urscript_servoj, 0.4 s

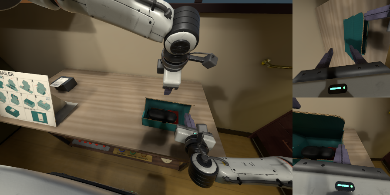R joints 57 38 -101 134 -17 -100 100, 468 -128 126, 93 -4 -37, -6 -100 -5, 2. L joints 129 9 -114 100 95 -67 2, 511 -3 275, 51 0 -86, -86 -6 -51, 70. Torso joints 370. Base. Head 12 45. Camera 149 17 541, 69 15 -71, 21 -98 0
servoj([0.9985, 0.6558, -1.7580, 2.3343, -0.2975, -1.7505, 1.7523]) # right
rq_move(252) # right
servoj([2.2556, 0.1598, -1.9854, 1.7500, 1.6516, -1.1619, 0.0291]) # left
rq_move(115) # left
set_torso([0.370])
set_base([0.000, 0.000, 0.0000])
set_head([0.2094, 0.7847])

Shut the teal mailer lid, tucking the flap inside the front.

servoj([0.9966, 0.6562, -1.7599, 2.3319, -0.3017, -1.7481, 1.7558]) # right
rq_move(255) # right
servoj([2.2256, 0.0181, -1.9658, 1.7062, 1.6520, -1.1639, 0.0635]) # left
set_torso([0.371])
set_base([0.000, 0.000, 0.0003])
set_head([0.2082, 0.7842])
